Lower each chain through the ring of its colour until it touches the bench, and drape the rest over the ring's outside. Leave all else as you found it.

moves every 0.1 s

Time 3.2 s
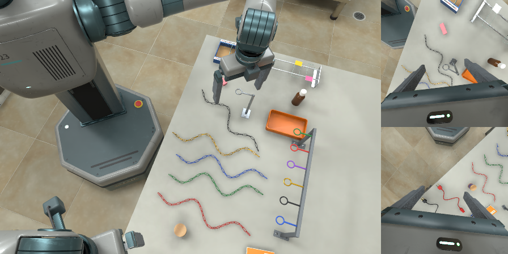C566 R455659242500600500593500536128e371604251 L532674354500600500593500536128e543634433

R499499501 L499499501
L494499504502500501500
L487499509506501502500
L477502516509501503500e503498491
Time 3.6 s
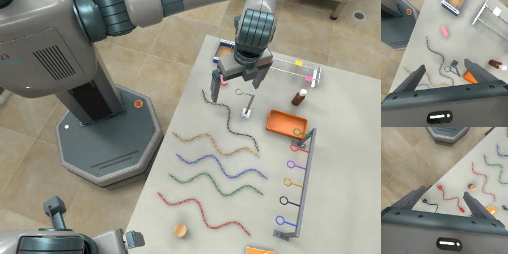C566 R455659243500600500593500536128e371604251 L530674356498600504593500536128e543633433

L468505521511501503460e503500492
L460513526511501503460e501503495
L456522528511501504460
L459530527511501504460
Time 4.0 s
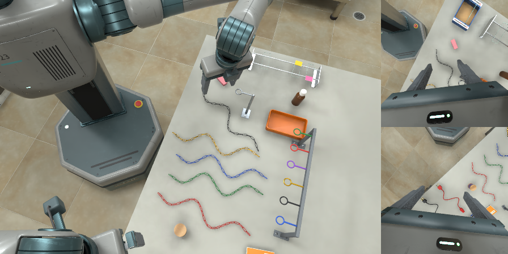C566 R455659243500600500593500536128e371604251 L517679364495598517594499535067e544634431

L466533523511501504460
L476529517511501504463
L484523512511501504500
L491515507509501504500
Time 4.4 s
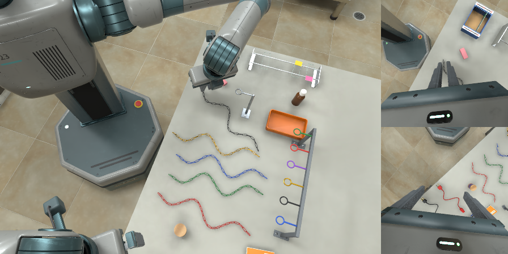C566 R455659242500600500593500536128e371604251 L509690369490595530594499533015e545633429

hold
hold
hold
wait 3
L498498501
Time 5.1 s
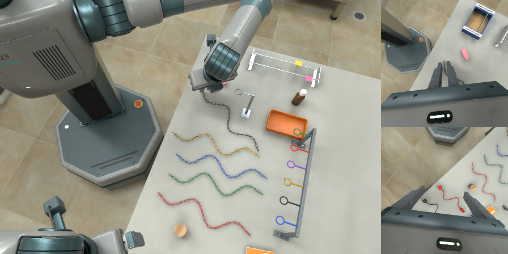C566 R455659243500600500593500536128e371604251 L508691370489594533594500533015e545632427

hold
L498498501
hold
hold
L497505505500501500500
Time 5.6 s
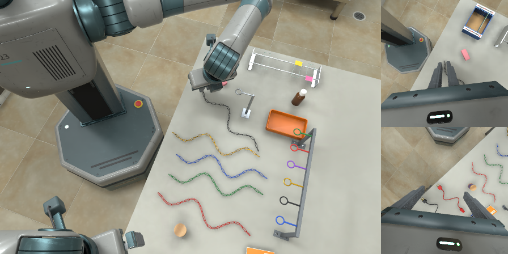C566 R455659243500600500593500536128e371604251 L508691370489594533594500533015e545632427

L496512509
L495517511500502500500e496512510
L496517509e497513508
L497514505
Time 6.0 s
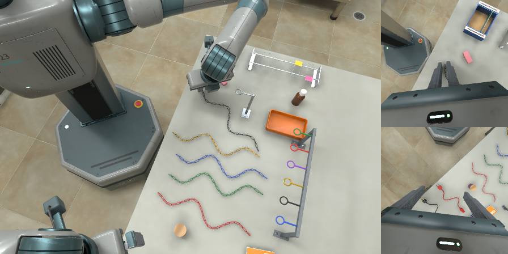C566 R455659243500600500593500536128e371604251 L507696373489594533595500531015e544635430

L498510503
L499505501
L499502501
hold
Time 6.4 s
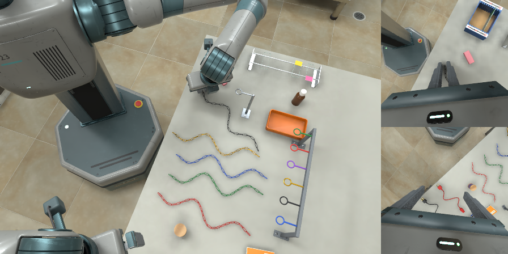C566 R455659243500600500593500536128e371604251 L506699373489594533595500531015e544637430

hold
L499499500500500499485
hold
hold
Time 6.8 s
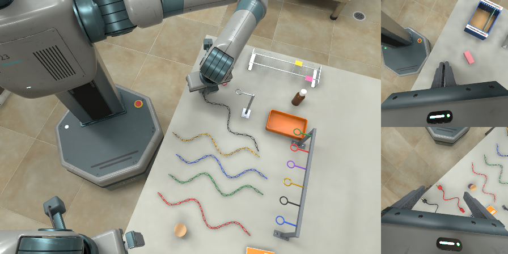C566 R455659243500600500593500536128e371604251 L506699373490594533595499531005e544636430

hold
L500498500
L502489496
L506479491
L510467485499500500500
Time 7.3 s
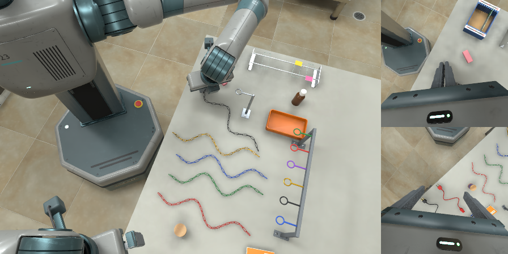C566 R455659243500600500593500536128e371604251 L507696372490594533595499531005e545635429

L514459480
L517452476498499499500
L520449473497499498500
L522448470496498498500
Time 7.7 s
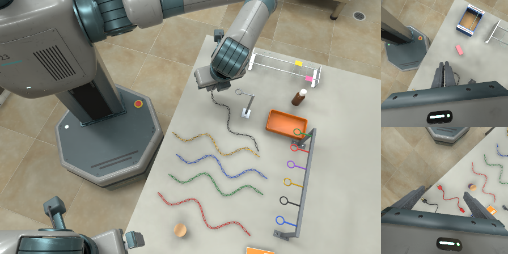C566 R455659243500600500593500536128e371604251 L514681364490595530595500532005e547629423

L523448469496498497500
L525449467495497497500
L525451466495497496500
L526454466494497496500
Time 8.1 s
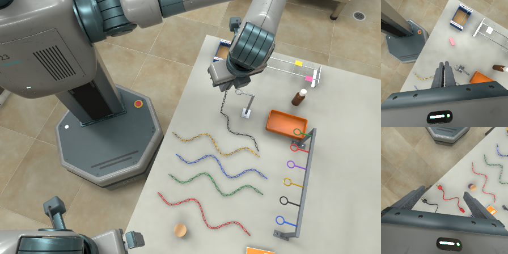C566 R455659243500600500593500536128e371604251 L523663353492596525594499535005e548618416

L526455466493497495500
L526456466492496495500
L525456466492496495500
L523456467492496495500e493461486
